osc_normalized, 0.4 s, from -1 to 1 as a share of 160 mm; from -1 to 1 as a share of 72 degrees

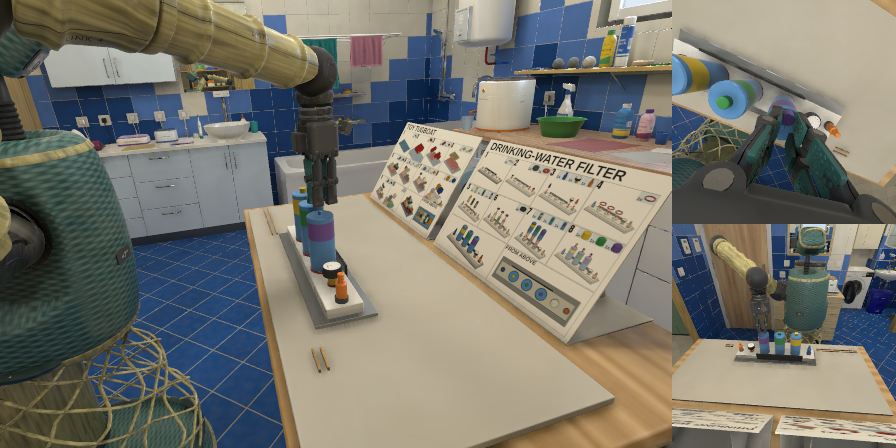R 678 -100 209, 1 0 -100, 35 -94 0, 16. Base. Camera 671 -818 431, 4 93 -37, 100 -7 -5

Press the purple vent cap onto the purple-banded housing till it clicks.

[-0.114, -0.039, -0.080, 0.000, 0.000, 0.000, 0.84, 0.000, 0.000, 0.000]
